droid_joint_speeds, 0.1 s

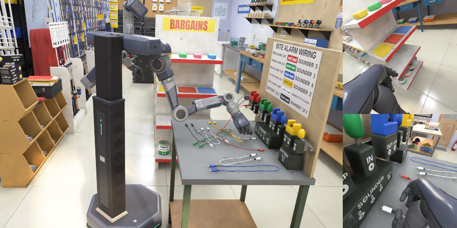R joints 67 28 -33 77 -26 -80 107, 374 -655 40, 37 -33 -87, -67 -75 0, 8, tips 17 31 106, 18 64 108, 6 43 74, -10 41 66, -21 39 59. L joints 100 46 -77 131 55 -86 30, 375 287 181, 5 -26 -97, -98 -17 0, 72, tips 15 12 123, 15 -106 124, 6 -44 74, -10 -40 66, -21 -39 59. Torso joints 627. Base. Camera -1055 -1277 661, 72 61 -33, 66 -75 5

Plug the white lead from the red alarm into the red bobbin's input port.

[-0.13, 0.15, 0.04, -0.54, 0.00, 0.32, 0.23, 0.91, 0.000, 0.000, 0.000, 0.000, 0.000, 0.000, 0.000, 0.000, 0.000, 0.000, 0.000, 0.000, 0.000, 0.000, 0.000, 0.00, 0.00, 0.00, 0.00, 0.00, 0.00, 0.00, 0.25, 0.000, 0.000, 0.000, 0.000, 0.000, 0.000, 0.000, 0.000, 0.000, 0.000, 0.000, 0.000, 0.000, 0.000, 0.000, 0.000, 0.000, 0.000, 0.00]
